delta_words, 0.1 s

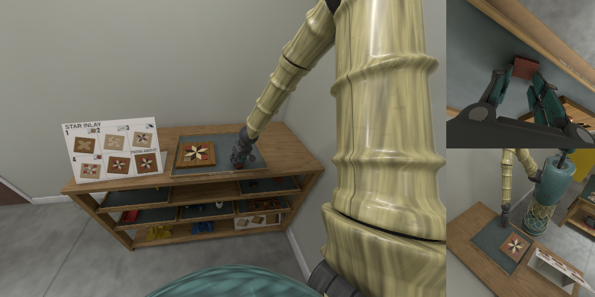R 79 573 615, -14 94 31, -92 0 -40, 40. Camera 612, 0 62 78, 100 0 0

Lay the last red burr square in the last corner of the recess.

R up 3 close 38
